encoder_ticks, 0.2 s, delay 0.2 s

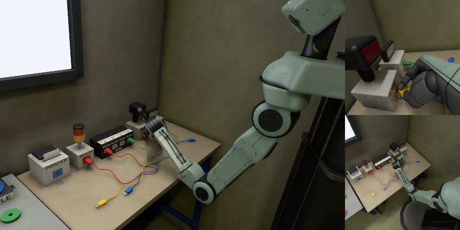R joints 26 18 107 -40 -86 99, 581 -395 48, 60 -35 -71, -52 -85 -2, 0, tips 3 55 142, 23 66 150, 8 53 78, -13 51 69. Torso joints 511. Base. Camera 283 722 666, 13 -91 -40, -98 -19 10
2342,2257,3268,1591,1064,3179,0,3,55,142,23,66,150,8,53,78,-13,51,69,511,0,0,2048

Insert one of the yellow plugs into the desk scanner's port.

2349,2241,3286,1599,1072,3174,0,20,57,143,24,50,144,8,53,79,-13,51,71,511,0,0,2048
